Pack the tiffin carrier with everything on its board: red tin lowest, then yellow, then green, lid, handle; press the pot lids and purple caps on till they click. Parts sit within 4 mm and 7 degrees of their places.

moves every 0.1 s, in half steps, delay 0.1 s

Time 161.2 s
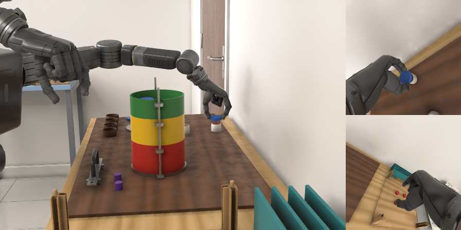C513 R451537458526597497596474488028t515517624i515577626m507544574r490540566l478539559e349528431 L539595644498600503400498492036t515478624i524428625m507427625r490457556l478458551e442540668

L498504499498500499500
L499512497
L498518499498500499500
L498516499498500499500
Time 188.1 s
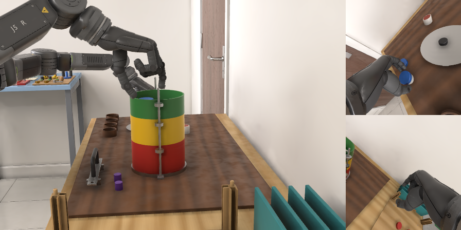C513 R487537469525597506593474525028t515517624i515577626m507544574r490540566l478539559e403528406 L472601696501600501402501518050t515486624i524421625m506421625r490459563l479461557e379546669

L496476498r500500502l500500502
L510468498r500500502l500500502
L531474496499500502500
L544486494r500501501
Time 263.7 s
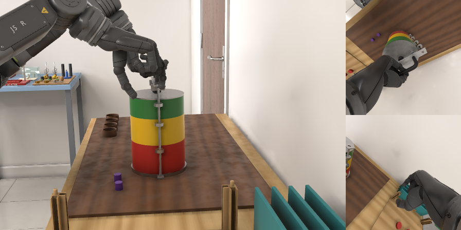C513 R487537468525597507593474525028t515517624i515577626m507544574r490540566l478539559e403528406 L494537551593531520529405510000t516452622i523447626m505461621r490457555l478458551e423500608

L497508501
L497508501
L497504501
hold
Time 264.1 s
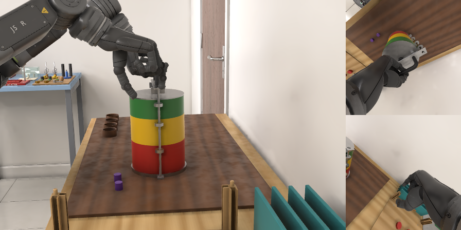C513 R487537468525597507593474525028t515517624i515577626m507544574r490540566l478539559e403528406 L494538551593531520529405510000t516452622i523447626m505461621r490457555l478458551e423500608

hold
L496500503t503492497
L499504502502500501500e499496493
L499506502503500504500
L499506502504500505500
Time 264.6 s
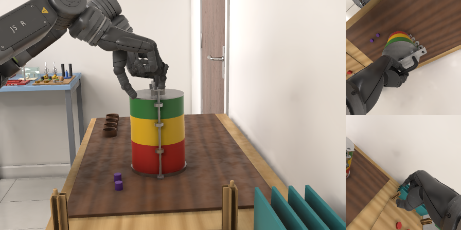C513 R487537468525597507593474525028t515517624i515577626m507544574r490540566l478539559e403528406 L494540551592532521531405509000t516451622i523447626m505461621r490457555l478458551e423500608

L499506502
L499504502504498502500
Lt503493497
hold
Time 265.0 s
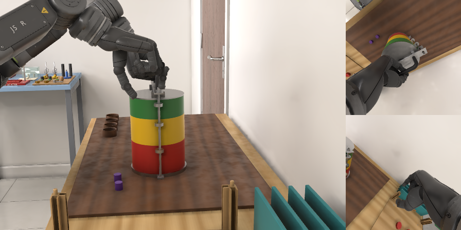C513 R487537468525597507593474525028t515517624i515577626m507544574r490540566l478539559e403528406 L494541551592533522532406507000t516452622i523447626m505461621r490457555l478458551e424500606

L497500501
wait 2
Lt501496499i499507498
Lt500499500i500500501m500499500
Lt500501500i500499500
Lt500502499i499499499m500498500
Lt500503500i499499499m500497501
L496498503t500504500i499498499m499496501
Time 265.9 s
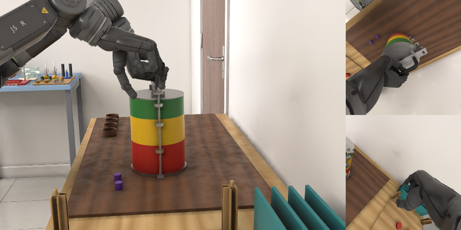C513 R487537468525597507593474525028t515517624i515577626m507544574r490540566l478539559e403528406 L494541550592533522532406507000t517453621i524445626m505461620r490457555l478458551e424500606

Lt499514502i500493499m499483503r500501504l501502502
Lt498525503i501489500m500480504r500501503l500501503
Lt498520503i500490500m500480504r500502507l501502505
Lt499509501m502486502r500501504
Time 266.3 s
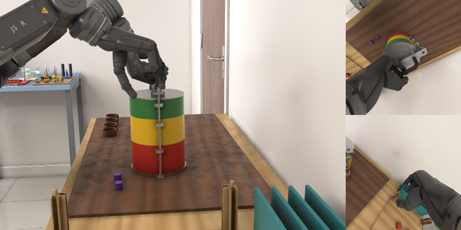C513 R487537468525597507593474525028t515517624i515577626m507544574r490540566l478539559e403528406 L494541550592533522532406507015t516470624i524436626m504444623r490458559l478459553e424500606

Lm502492501
Lt500499500r500500502l500500502
L497498501r500500503
Lr500500503l500500502
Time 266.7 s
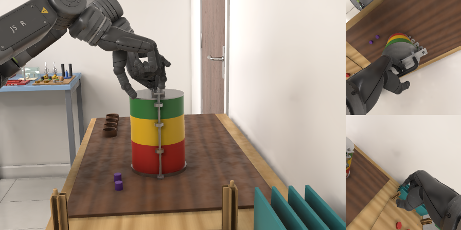C513 R487537468525597507593474525028t515517624i515577626m507544574r490540566l478539559e403528406 L494541550592533522532406507026t515474624i523432625m506434625r490459564l478460557e424500606

L496498500m500499500r500500504
L495496502r500501503l501500501
L495496502r500501503l501500501
L495496502r500501500
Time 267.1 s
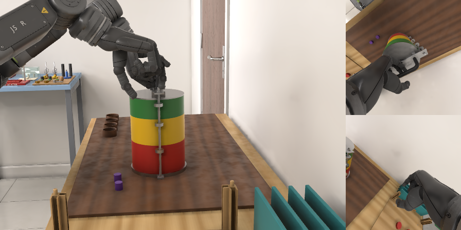C513 R487537468525597507593474525028t515517624i515577626m507544574r490540566l478539559e403528406 L493541550592533522532406507026t515474624i523432625m506433625r490460567l479461559e424500606

L495496502r500500499
L495496502
L493496501
L493496501
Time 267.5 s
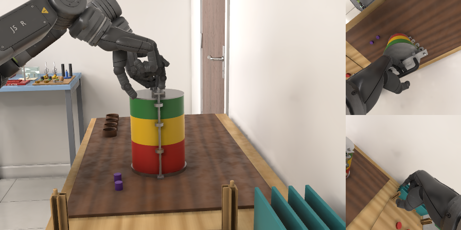C513 R487537468525597507593474525028t515517624i515577626m507544574r490540566l478539559e403528406 L493540550592533522532406507026t515474624i523432625m506433625r490460567l479461559e424500606

L493496501
L493496501
L493496501
hold
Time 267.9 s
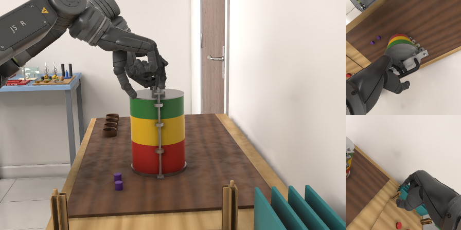C513 R487537468525597507593474525028t515517624i515577626m507544574r490540566l478539559e403528406 L492540550592533522532406507026t515474624i523432625m506433625r490460567l479461559e423499606

L496498503
hold
hold
R493510512499500502500t500505500i500494500 L480494499
R486528527498498504500 L462488496
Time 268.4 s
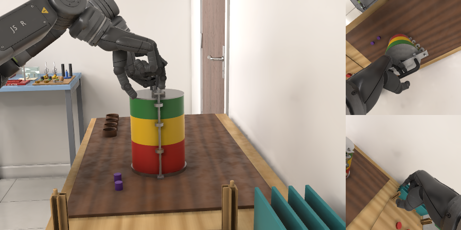C513 R487538469525597507593475525026t515518624i515576626m507544574r490540566l478539559e403528406 L491540550592533522532406507026t515474624i523432625m506433625r490460567l479461559e423499607

R477550544497498505500i500494500 L451484503496498500500
R470566557498498508500t500504500 L454486514491492500500
R467576566497496510500t500502500i501496499 L465490520485484499500e484488521
R468580569496496512500t500506499i501492498m500500498r500500498l501500499 L479494518479476498500
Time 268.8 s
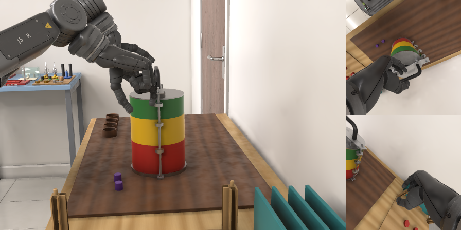C513 R481551479519598505594480527018t515523624i515570625m507544574r490540566l478539559e406530407 L482537551591534525531406514026t515474624i523432625m506433625r490460567l479461559e420497611

R468578569496496512500t500499500i500499500m499500501r500500501l500500501 L489496517474472498500
R467578566496496512500t500503500i500497500m499500500r499500500l501500500 L491496518472472497500
R467578566497496510500t500499501i500504501m500500502r500500501l500500501e540498528 L489496521472472497500
R466578565497496510500m500500501 L487496525474472498500
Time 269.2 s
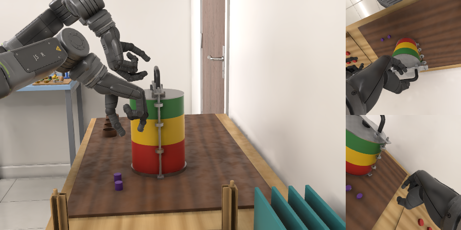C513 R475568493511599503595488530014t515526624i516566625m506544574r490540566l479539559e414530412 L480537555585538536524410538026t515474624i523432625m506433625r490460567l479461559e418497615

R466578565497496510500 L489496526473470499500
R467578566497498510500 L491496527471470499500
R467580566496498512500i499500500 L490496528472472497500e486502531
R470576561496496512500 L490496528474472498500e483502532
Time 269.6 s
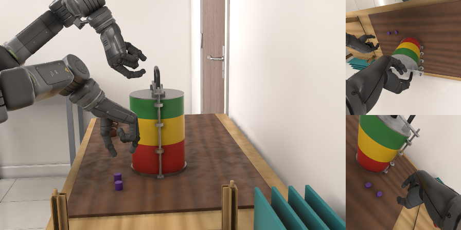C513 R468585506504600501595496532017t515524625i515569625m506544575r490540566l479539560e425532421 L478537561577545545513420558026t515474624i523432625m506433625r490460567l479461559e416498622

R476562546498496508500 L489496530474472498500e483504532
R485544528 L490496528474472498500e485508533
R493526514 L490494528472472497500e484508535
R495516504 L490496528472472497500e484510535
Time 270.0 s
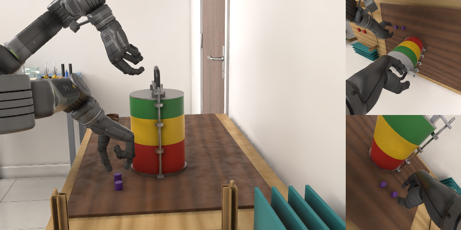C513 R465595513500600500594500534017t515524625i515569625m506544575r490540566l479539560e431535426 L475537567568553550498432573026t515474624i523432625m506433625r490460567l479461559e413499628

L490498528473472499500e484508530
R498502499 L490498528473472499500
L490496528474470498500
L490496528474470498500
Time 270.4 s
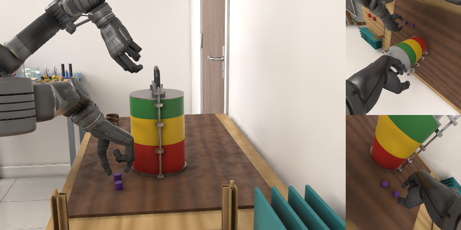C513 R465596513500600500594500534017t515524625i515569625m506544575r490540566l479539560e431536426 L473537573557563553479449584026t515474624i523432625m506433625r490460567l479461559e409501635

L490494528474472498500
L490494531472472497500
L490496531472472497500
L490496531474472498500
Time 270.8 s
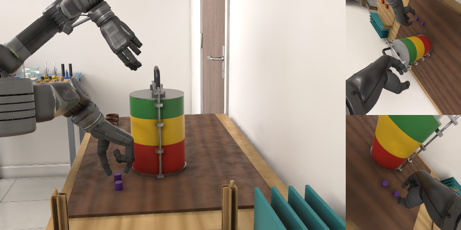C513 R465596513500600500594500534017t515524625i515569625m506544575r490540566l479539560e431536426 L471537579549571550463464586026t515474624i523432625m506433625r490460567l479461559e405504642

L490496528474472498500
L490496528474472498500
L489496530474472498500e472512528
L489496530474472498500e470510527
